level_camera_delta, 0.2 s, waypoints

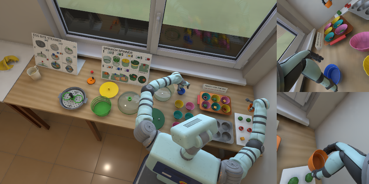R 904 1196 591, 0 100 0, 82 0 57, 58, tips 13 5 104, 18 76 105, 3 75 105. L 415 1270 795, 0 100 -1, -95 0 -30, 79, tips 13 7 104, 18 -84 106, 3 -86 105. Base. Camera 1354, 3 86 51, 100 -3 0

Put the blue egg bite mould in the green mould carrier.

R500500500500500500485t501508500i500496500m500496500 L498502508501498500500t500500500i500498500m500500500 B500500500
